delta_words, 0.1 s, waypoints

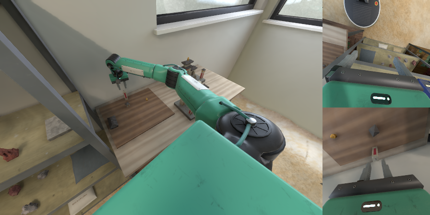R -286 495 642, -7 98 16, -90 0 -43, 32. L -381 256 -67, 0 100 0, -75 0 -66, 110. Base. Head -41 48. Camera 1477, 0 75 67, 100 0 0

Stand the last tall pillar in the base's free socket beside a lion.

R down 8 away 1 tipaway 0 L right 1 tipaway 0 B500500500 E501500
